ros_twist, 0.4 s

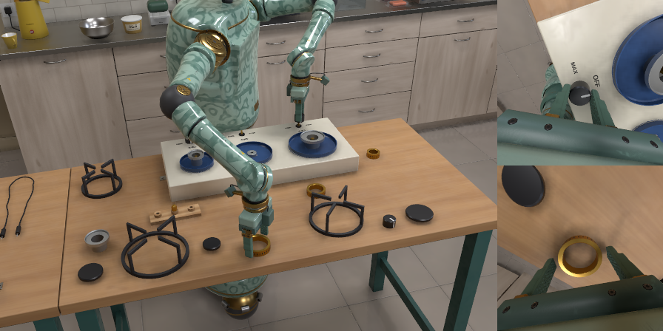R 319 -658 23, 0 1 -100, 18 98 1, 88. L 323 -53 105, 0 0 -100, 0 -100 0, 35. Base. Camera 614 -1701 947, -24 81 -53, 96 26 -4

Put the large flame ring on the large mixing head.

right_twist: {linear: {x: 0.000, y: 0.000, z: -0.007}, angular: {x: 0.00, y: 0.00, z: 0.00}}
right_gripper: {position: 0.064}
left_twist: {linear: {x: -0.003, y: 0.002, z: -0.037}, angular: {x: 0.00, y: 0.00, z: 0.00}}
left_gripper: {position: 0.024}
cmd_vel: {linear: {x: 0.000, y: 0.000}, angular: {z: 0.000}}
